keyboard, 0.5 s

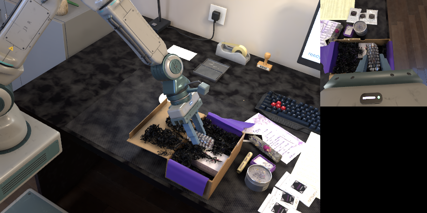R 163 743 769, 47 82 -32, -48 -6 -87, 35. Camera 1645, 4 64 77, 100 -7 0

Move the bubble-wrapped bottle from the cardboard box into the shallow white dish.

> a20 r1 w109 i1 q10 l1 x4
